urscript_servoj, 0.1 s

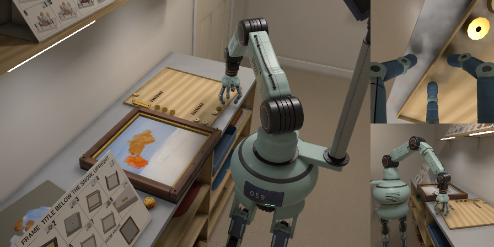R joints 146 64 77 5 44 -56, -521 -335 29, 0 0 -100, -6 -100 0, 52, tips 0 -34 147, 29 17 147, -29 17 147. Torso joints 299. Base. Camera 1134 147 1110, -74 -33 -59, -41 91 1
servoj([2.5435, 1.1228, 1.3524, 0.0840, 0.7618, -0.9719])
rq_move(162)
set_thumb([0.000, -0.034, 0.147])
set_index([0.029, 0.017, 0.147])
set_middle([-0.029, 0.017, 0.147])
set_torso([0.299])
set_base([0.000, 0.000, 0.0000])

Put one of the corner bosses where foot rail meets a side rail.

servoj([2.5539, 1.1240, 1.3777, 0.0859, 0.7328, -0.9848])
set_index([0.030, 0.017, 0.147])
